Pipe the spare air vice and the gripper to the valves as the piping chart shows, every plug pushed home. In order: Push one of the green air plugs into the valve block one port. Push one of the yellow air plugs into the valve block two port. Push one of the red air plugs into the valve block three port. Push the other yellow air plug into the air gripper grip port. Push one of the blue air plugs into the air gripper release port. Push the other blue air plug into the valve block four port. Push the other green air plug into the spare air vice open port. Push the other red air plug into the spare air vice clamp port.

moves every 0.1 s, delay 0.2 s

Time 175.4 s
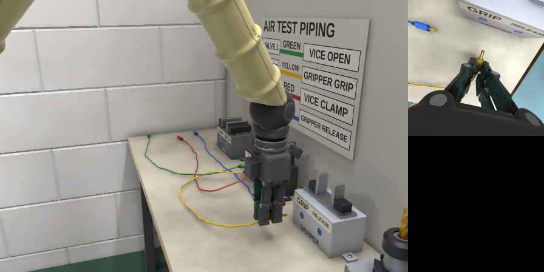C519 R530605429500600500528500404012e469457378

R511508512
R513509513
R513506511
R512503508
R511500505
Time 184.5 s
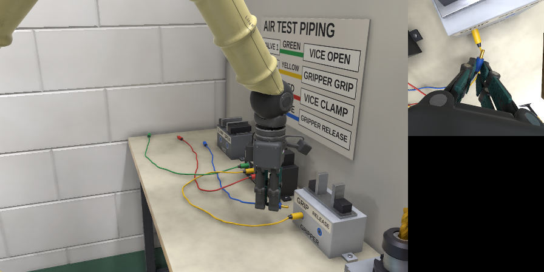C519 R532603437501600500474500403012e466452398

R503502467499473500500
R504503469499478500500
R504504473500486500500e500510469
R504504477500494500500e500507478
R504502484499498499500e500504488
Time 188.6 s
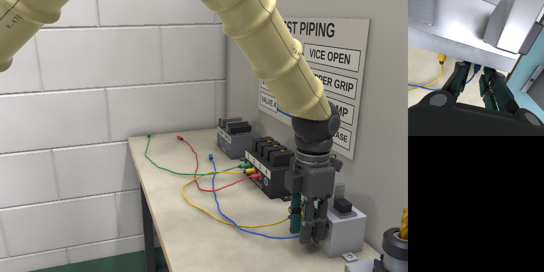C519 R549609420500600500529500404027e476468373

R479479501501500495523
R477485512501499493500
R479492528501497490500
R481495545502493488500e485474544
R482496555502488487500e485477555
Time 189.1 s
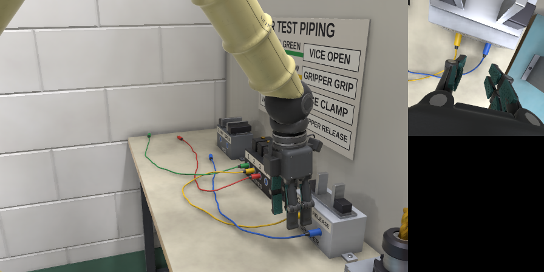C519 R540600423510599501530498405050e467457373

R482496558501482486500e483479565
R483497559500478486500e481482571
R484498558500477488500
R484499557499477490500
R484500558498476492500
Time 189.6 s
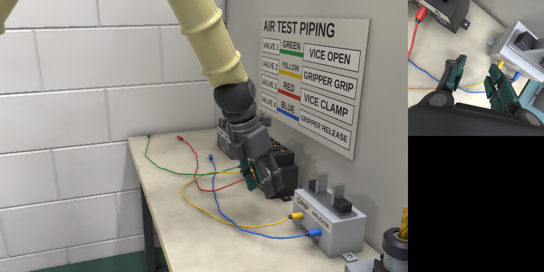C519 R530598453533594510556489418050e457444406

R484501560496475494500
R484501559495476496500
R484502559495476498500
R483502558494476499500e521513492
R483504558493476501500
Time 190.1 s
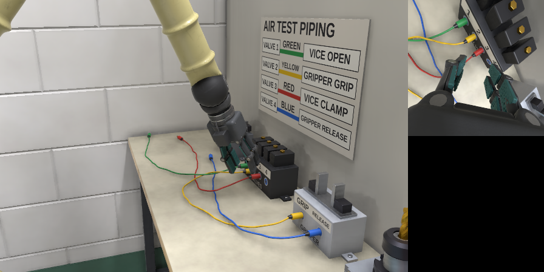C519 R521598485537591520584476452050e449443435

R483505559491476503500
R484505558490476505500
R484505558490477507500
R483506555490481509500
R484506551490486510500e526542523
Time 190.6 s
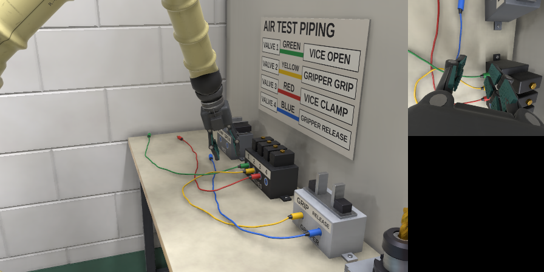C519 R512601518523596518597477499050e467457429

R486506545491491510500e518537529
R489505536492495509500e510530529
R491504526494498506500e505522525
R494502517496499504500e502514517
R497501509498500503500
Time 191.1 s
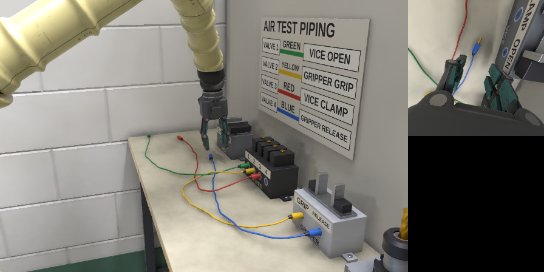C519 R504604542503600502598496521050e479478442

hold
hold
R499499500
hold
hold
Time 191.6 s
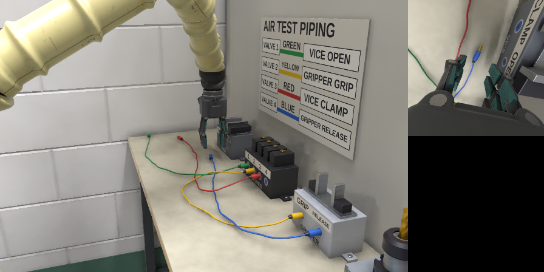C519 R503604546500600499598500521050e480482447

hold
hold
hold
R501500500
R501500499
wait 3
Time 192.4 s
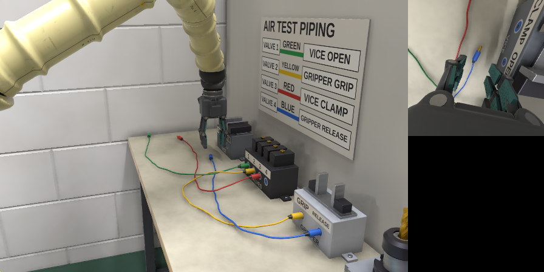C519 R503605545500600500598500521050e480482447

R498505500500502500474
R497510499500505500500
R497516499500509500500
R498521500500512500500
R499522500500509500500
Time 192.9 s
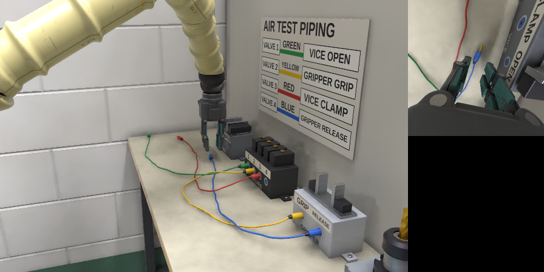C519 R503608545500600500599500516024e480482448

R500520500500504499500
R500514500
R499508500500501500500
R499504500
R500504499
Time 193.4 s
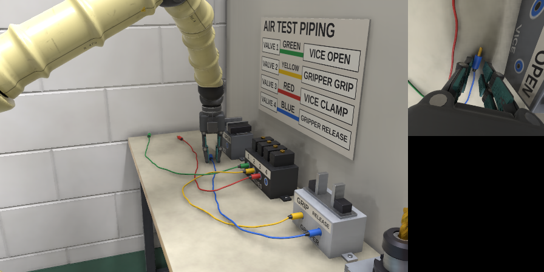C519 R502618545500600499600500505024e479486453

R500503500500499500490
R500503500500499500490
R500503500500500500490
R500502500500500500486
hold
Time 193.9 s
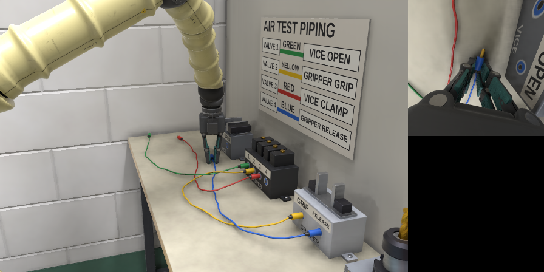C519 R502618545500600500600500505014e480486453

hold
hold
hold
R500496497e501499496
R501489494e500493491
R502476489500502500500e498484485
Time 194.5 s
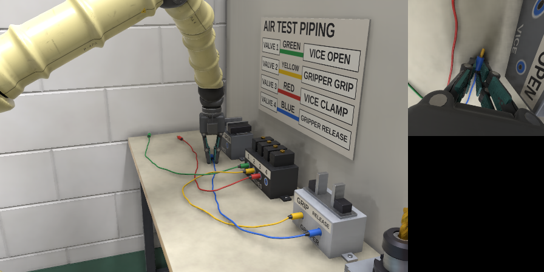C519 R502618545500600500600500505012e480486453

R503467483500506500500e496477478
R504470471499514500500e495474473
R506478461499522500500
R507488454500528500500
R507496451500531501500
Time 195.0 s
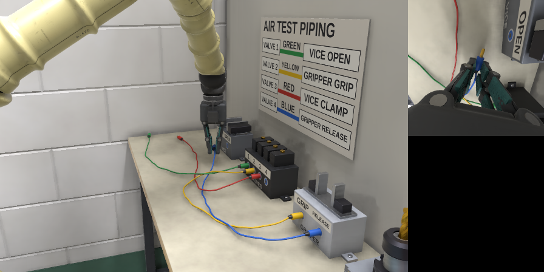C519 R504605534501600500599499489012e478477443

R508499450499533501500
R508499450499534500500e489479478
R508499450499533500500
R508499450499532500500
R509500453499530500500
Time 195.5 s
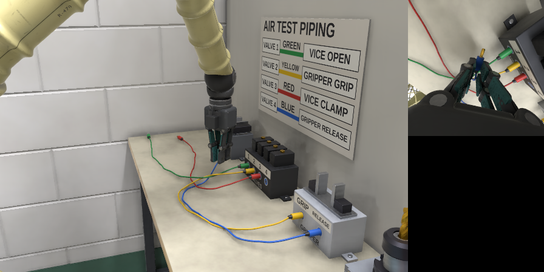C519 R509603507500600501575500433012e473463429

R509502457499527500500
R510503461499521500500
R510503465500514500500e499495485
R509503471500508499500e501498484
R507503478
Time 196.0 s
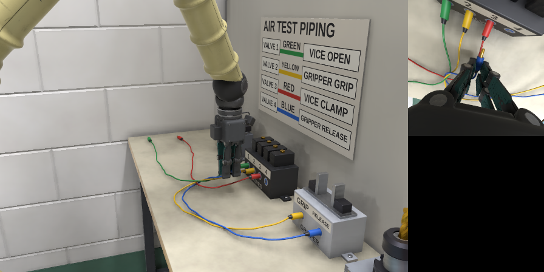C519 R514604482500600500534500406012e468455420

R505503485499501500500
R503502492
R501501496
hold
hold
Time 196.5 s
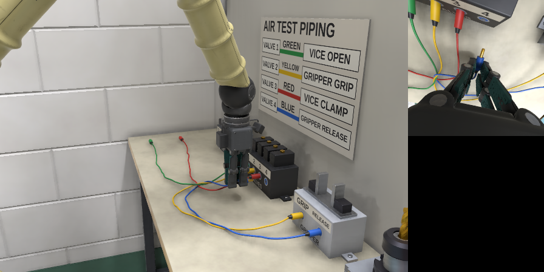C519 R517606473500600500529500404012e469455413

hold
hold
R503502504
R507505508
R511509511
R513509513
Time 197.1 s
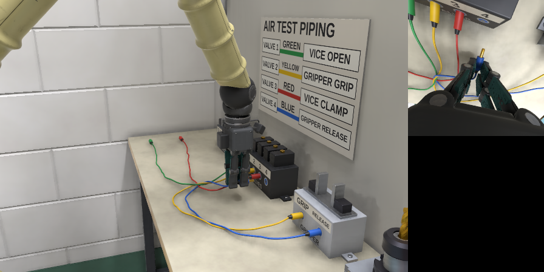C519 R518606474500600500529500404012e469456414

R513506511
R513502508
R510501504
R508500503
R509499503
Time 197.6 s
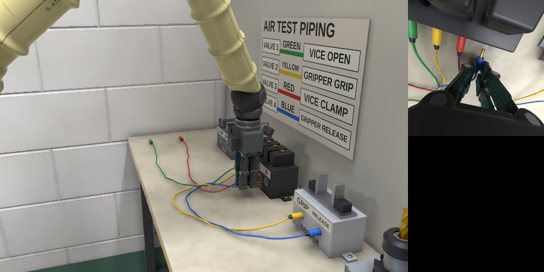C519 R525610479500600500529500404012e473461419

R509499503
R510500503
R511500503
R510499503e504505498
R510500503
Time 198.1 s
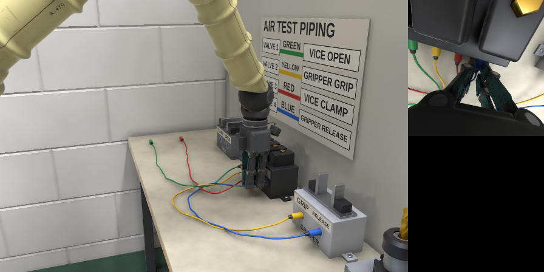C519 R529610481500600500529500404012e476464419

R508500502
hold
R504499501
R501499500
R500499500
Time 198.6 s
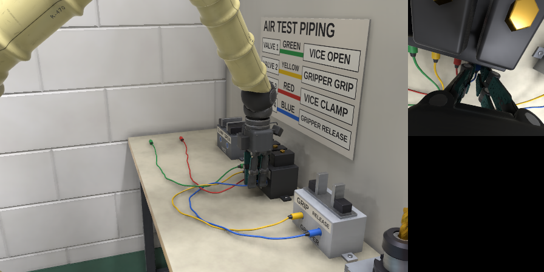C519 R530610481499600499529500404012e477466418

R499499500
hold
hold
R499499500500500500515
hold
hold
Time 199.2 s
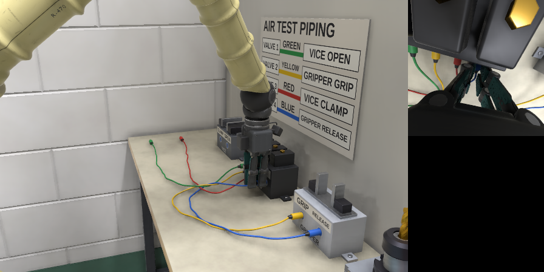C519 R530610481500600500529500404012e476465419

hold
R499497500
R498491499
R492483498501500499500
R483478495501500497500
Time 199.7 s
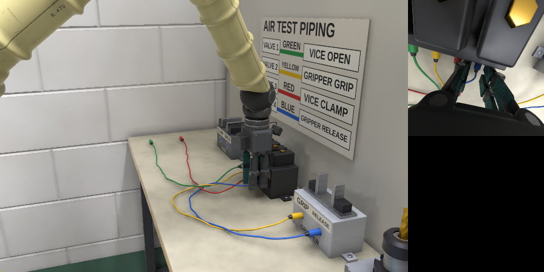C519 R530609481500600500529500404027e476464418

R476479500502499495523
R472485510504499493500
R469491524505497491500
R467495538506492490500e470480533
R465497546506487489500e469484540
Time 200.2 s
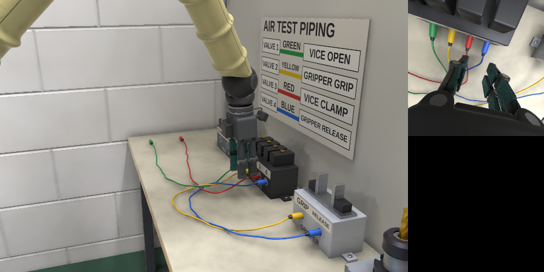C519 R520600482508600504530502405051e465453418

R466497548506482488500
R466497549506479488500
R466498550505477488500
R466500550503476490500
R466500550500476492500
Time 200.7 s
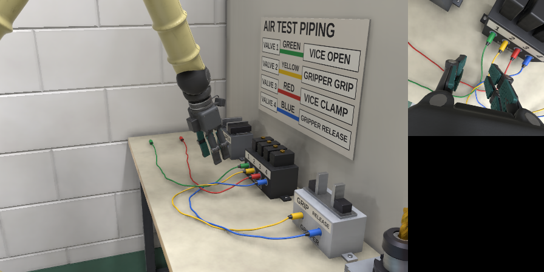C519 R502598506525595520555503416050e446444441

R466501549499477494500
R466502548498477495500
R465502549496476496500
R466503549494477497500e514512507
R467504548493477498500e529518502
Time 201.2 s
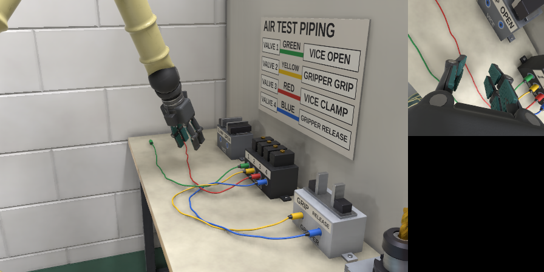C519 R483598533527591532586493449050e431444461

R466505547491477500500
R466505548489478502500
R467506548488479503500
R468506545487482505500
R470506540487487506500
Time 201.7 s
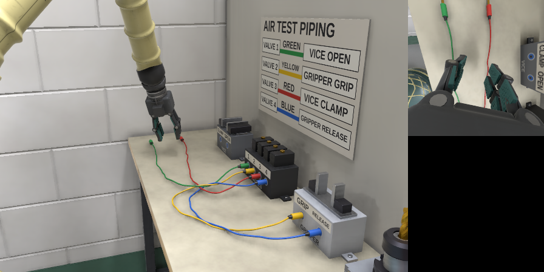C519 R464601560516595526599486492050e447457465

R474506534489492505500e507537530
R478505528490496505500
R484504520492499504500
R491503513495500502500
R494501507498500501500
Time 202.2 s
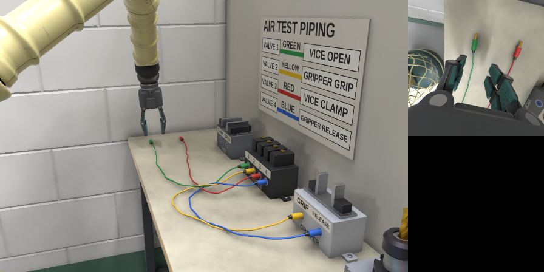C519 R449604581503600505599497516050e455478479

hold
R500500500500500500500
hold
hold
hold
